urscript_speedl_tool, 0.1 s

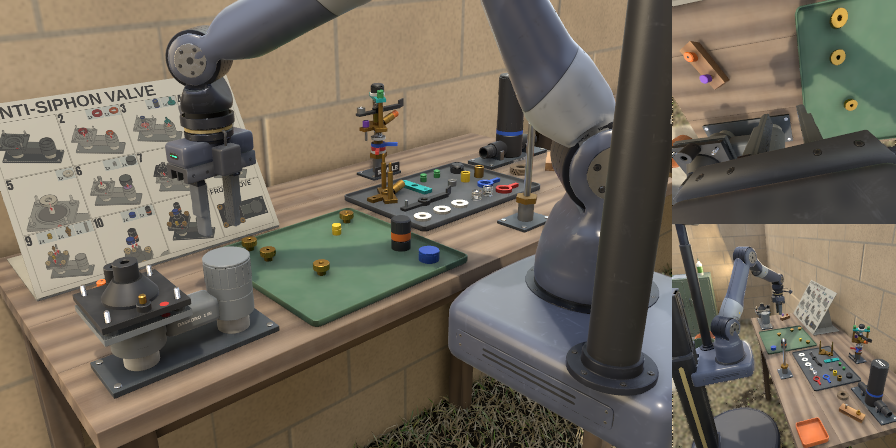R -175 327 835, 0 100 0, 70 0 72, 38. Base. Camera 443, -2 37 93, 100 4 0

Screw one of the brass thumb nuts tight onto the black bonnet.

speedl(in_tool([0.025, 0.187, 0.096, -0.02, -0.02, -1.74]), a=5)
rq_move(168)
set_base([0.000, 0.000, 0.00])
